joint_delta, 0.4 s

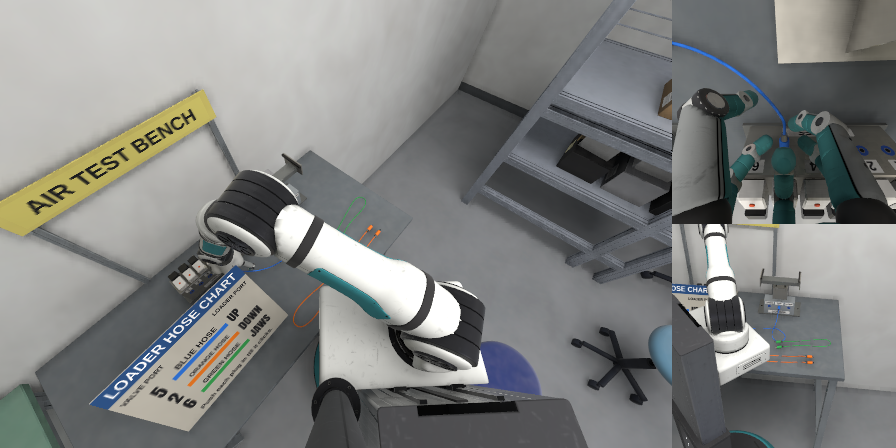R joints -65 58 92 -13 18 -7, 335 550 912, 15 17 -97, 10 98 19, 55, tips 0 -60 146, 21 -7 147, 15 22 148, 12 -17 93, -21 -7 147. Torso joints 869. Base. Camera 7 189 1796, 48 -2 -87, -4 -100 0

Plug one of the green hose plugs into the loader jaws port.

R557453569644496133498t500500500i501500500m499498499r500500501l500500500 B500500500
